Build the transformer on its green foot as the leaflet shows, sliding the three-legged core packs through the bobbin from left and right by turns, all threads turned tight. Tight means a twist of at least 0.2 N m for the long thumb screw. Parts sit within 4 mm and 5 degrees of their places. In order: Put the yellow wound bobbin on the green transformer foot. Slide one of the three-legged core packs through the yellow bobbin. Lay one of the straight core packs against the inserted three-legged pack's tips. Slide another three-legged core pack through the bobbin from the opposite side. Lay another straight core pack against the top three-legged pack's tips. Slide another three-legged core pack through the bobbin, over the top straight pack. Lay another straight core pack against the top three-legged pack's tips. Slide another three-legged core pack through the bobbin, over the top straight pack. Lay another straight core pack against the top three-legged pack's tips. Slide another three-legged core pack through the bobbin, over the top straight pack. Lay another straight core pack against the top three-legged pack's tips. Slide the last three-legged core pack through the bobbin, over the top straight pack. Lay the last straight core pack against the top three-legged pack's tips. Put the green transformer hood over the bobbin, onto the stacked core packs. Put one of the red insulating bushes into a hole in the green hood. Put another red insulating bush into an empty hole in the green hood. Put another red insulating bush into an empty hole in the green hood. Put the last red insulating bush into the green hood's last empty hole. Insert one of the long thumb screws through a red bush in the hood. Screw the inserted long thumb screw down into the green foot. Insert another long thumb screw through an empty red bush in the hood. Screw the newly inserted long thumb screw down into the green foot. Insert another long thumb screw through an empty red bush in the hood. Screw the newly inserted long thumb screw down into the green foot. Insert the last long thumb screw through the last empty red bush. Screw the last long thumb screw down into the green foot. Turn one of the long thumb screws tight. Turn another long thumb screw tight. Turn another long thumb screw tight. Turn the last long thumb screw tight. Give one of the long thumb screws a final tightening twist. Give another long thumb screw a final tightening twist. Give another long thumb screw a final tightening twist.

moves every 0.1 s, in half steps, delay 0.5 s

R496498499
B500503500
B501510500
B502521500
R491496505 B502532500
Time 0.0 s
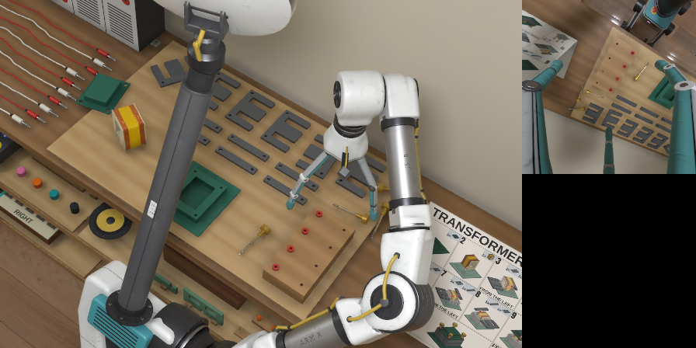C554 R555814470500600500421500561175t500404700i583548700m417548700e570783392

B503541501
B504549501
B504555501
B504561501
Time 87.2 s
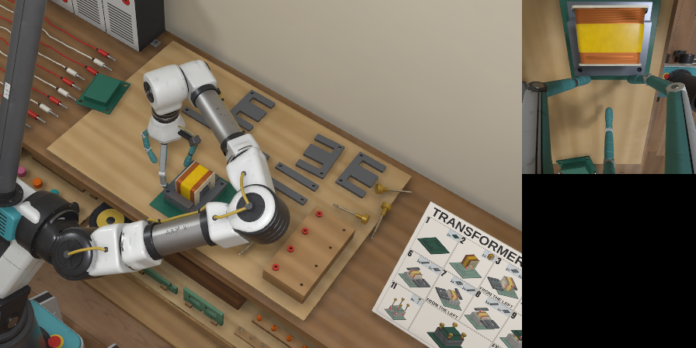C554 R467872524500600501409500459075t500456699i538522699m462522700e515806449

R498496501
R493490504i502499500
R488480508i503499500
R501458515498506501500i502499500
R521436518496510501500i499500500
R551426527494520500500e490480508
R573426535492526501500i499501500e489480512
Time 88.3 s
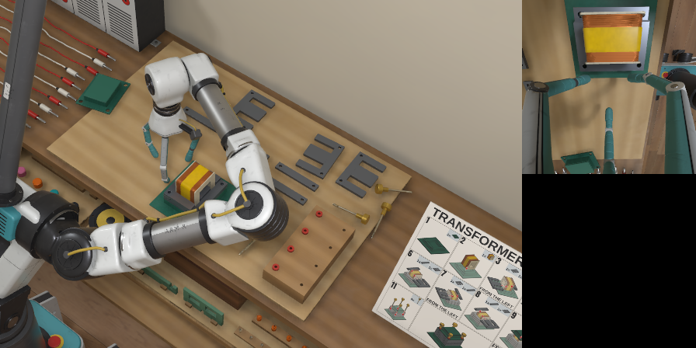C554 R469864526500600499407499463076t500455700i539522700m462522700e513803451

R602536546489536504500t500484500i514508500m486508500e507522540
R592556541491532503500t500484499i515509499m486509499
R579572535492528503500t500484499i515509499m485509499
R566574528494522502500t500484500i515509500m485509500
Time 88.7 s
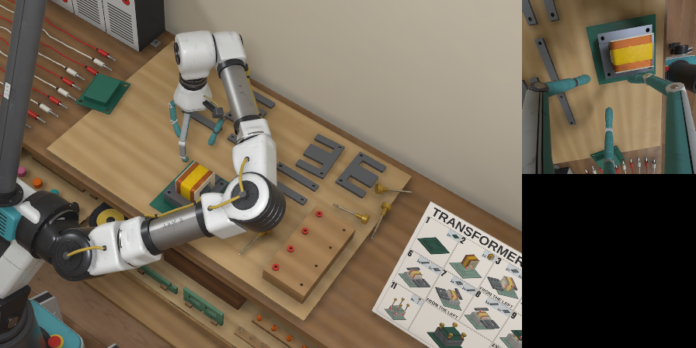C554 R485855533497600493402496481079t500454700i540523700m461523700e512801455

R542562518498514501500t500489500
R520546510
R504524505
R498508501499502498500
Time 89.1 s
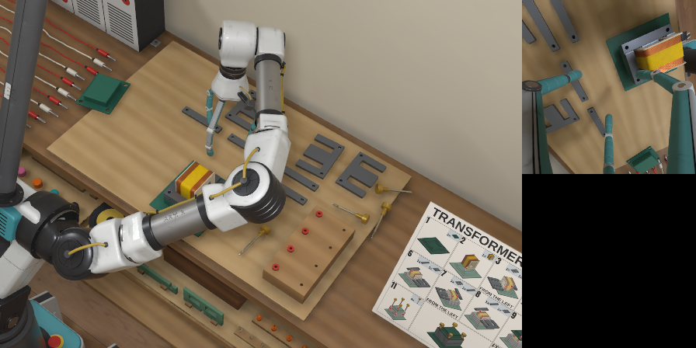C554 R503861541492599487400492503120t500433700i557533700m443533699e513805462

hold
hold
hold
hold
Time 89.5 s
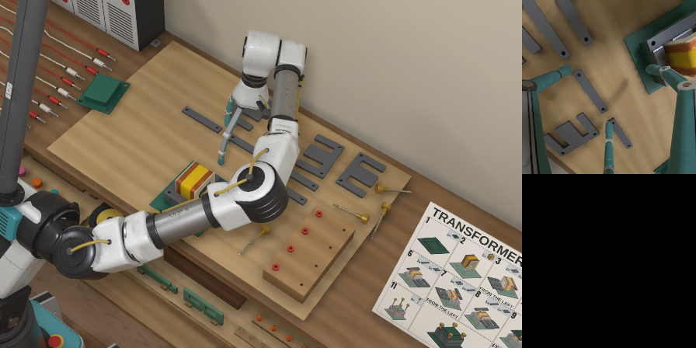C554 R510872544489598486401491511148t500420699i570541700m430540700e515810465

hold
hold
hold
hold
hold
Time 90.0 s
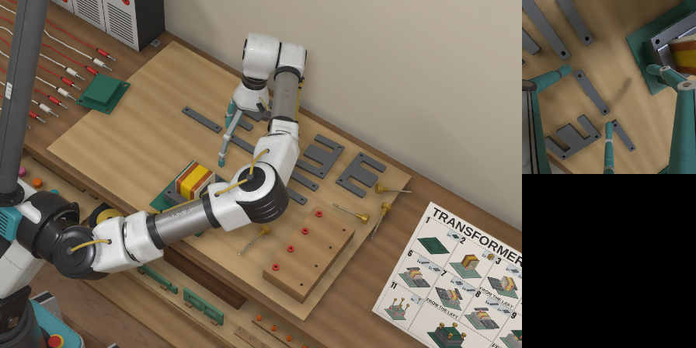C554 R510873544490598486401491512148t500420699i570541700m430540700e515810465

R497504499
R496512499502498499500
R496524499
R496530501
R496528499
R497522499
R497512499
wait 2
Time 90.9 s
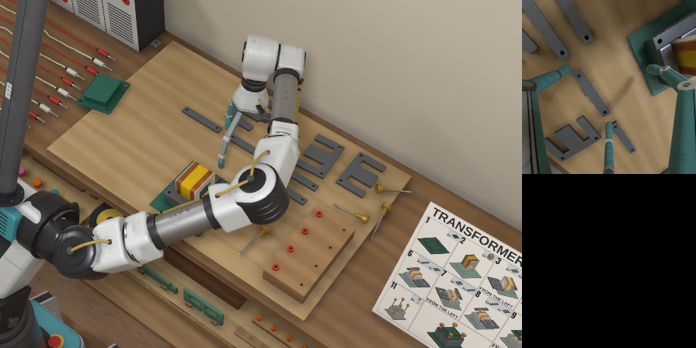C554 R510876544490599486401491511148t500420699i570541700m430540700e516811464

Rt500503500i499499500m502499500
Rt500509500i494496500m507496500
Rt500512500i491494500m510494500
Rt500506500i490495500m510494500
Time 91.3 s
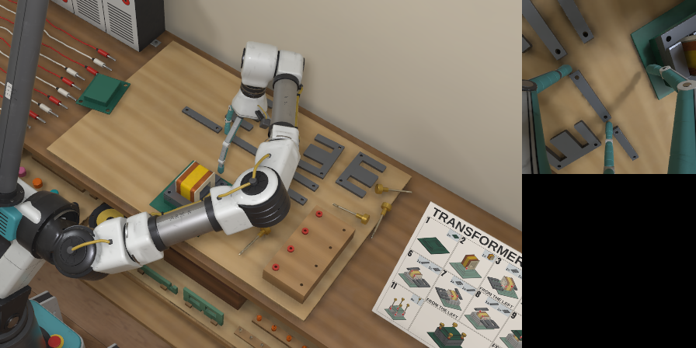C554 R510880544490599486401491511148t500420699i570541700m430540700e516812464

Rt500502500i499500500m503497500
Rt500506501i496498501m507492502
Rt500508501
Rt500510501i494496501m509491502
hold
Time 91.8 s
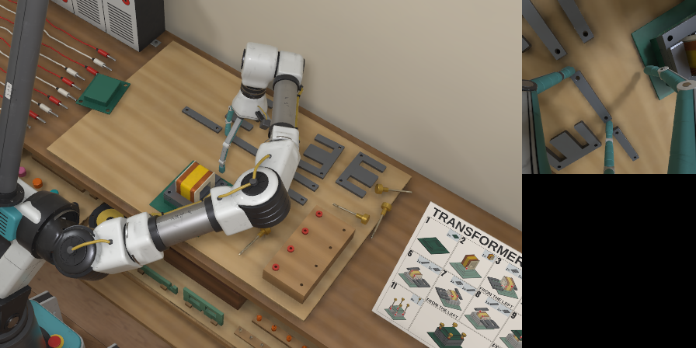C554 R510880544490599486401491511134t500427699i563536700m435539699e516813464

Rm509490501
R497498499500500500500
hold
R498496501
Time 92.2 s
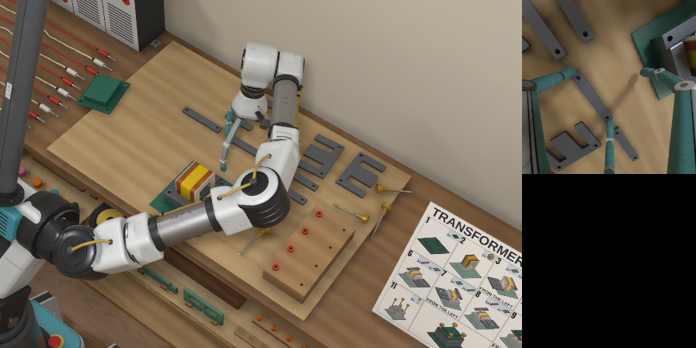C554 R510880544490599486401491511130t500428699i558534701m436539700e516813464

R497484499
R497468499500498500500
R496438493500492500500e491476499
R494410487500486500500
R492388477500478500500m508489501
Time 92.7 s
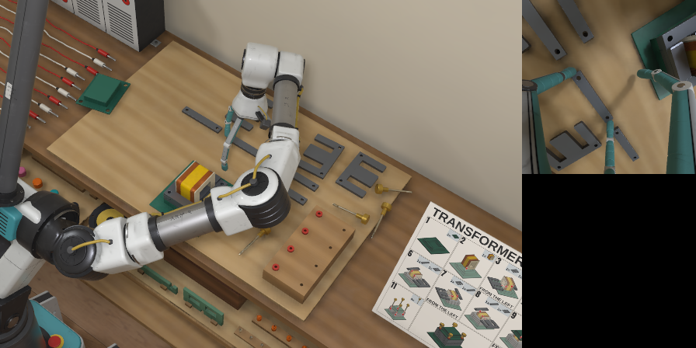C554 R510880544490599487401491511127t500428699i555532701m436539699e516813464

R489382468500470500500
R489394455500456500500
R487412441499444498500
R485444431497434499500
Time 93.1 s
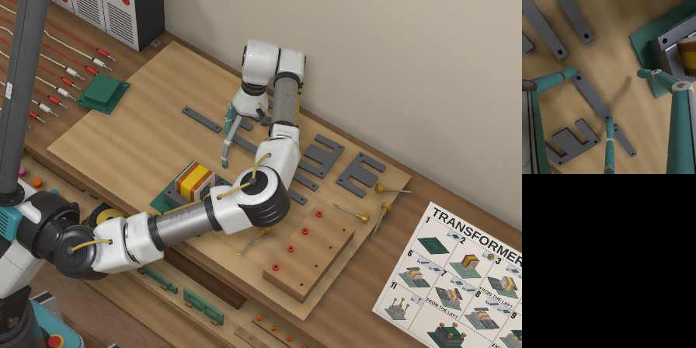C554 R510874543490598486401491508127t500428699i555532701m436539699e515809464

R484472425497428499500e504500450
R484490425498426501500e508510442
R483496423498426501500e509514438
R481496424498428501500e506512435
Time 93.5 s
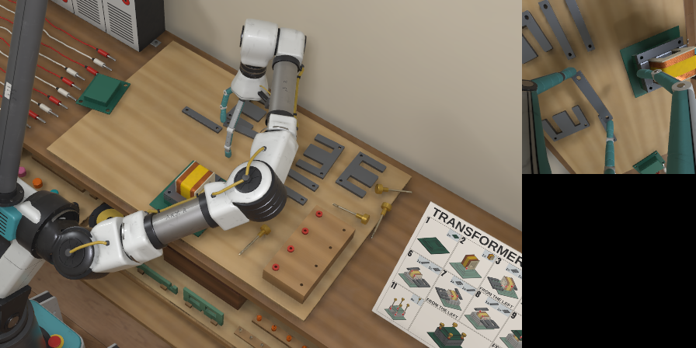C554 R509855537493599485401491488127t500428699i555532701m436539699e513803460

R483498423497428499500e502510430
R483496423497428499500e498508425
R483502423498426501500e497512421
R482522426498428501500
